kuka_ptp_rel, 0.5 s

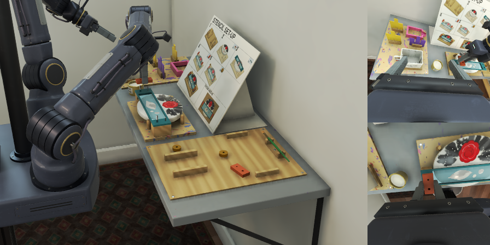R joints -37 73 46 54 127 -88 -103, 395 250 100, 0 -1 -100, -1 -100 1, 25. L joints 33 -6 -34 113 52 62 82, 326 473 188, 78 -23 -58, -10 -96 24, 110. Torso joints 446. Base. Camera 42 -1453 838, 25 85 -47, 96 -29 -1

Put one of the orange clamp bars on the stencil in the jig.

R: PTP_REL {A1 -0.37, A2 1.03, A3 -0.23, A4 -0.27, A5 -0.39, A6 0.74, A7 0.05}
R: GRIP(0.3)
